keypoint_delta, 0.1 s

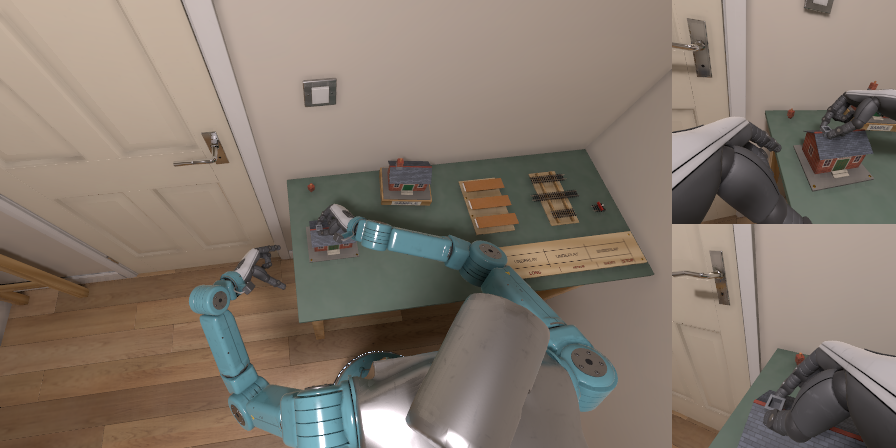R -27 926 427, -61 79 -8, -13 0 99, 6, tips 15 32 124, 16 60 125, 7 45 63. L -140 904 297, 73 67 9, 20 -8 -98, 72, tips 15 12 123, 15 -105 124, 6 -44 74. Base. Camera 1026, 2 90 43, 100 -2 0

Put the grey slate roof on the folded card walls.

R500500500499499506501499494t500503499i501497499m500500500 L503495516498501515503499483t500486502i499514502m500500500 B500500500
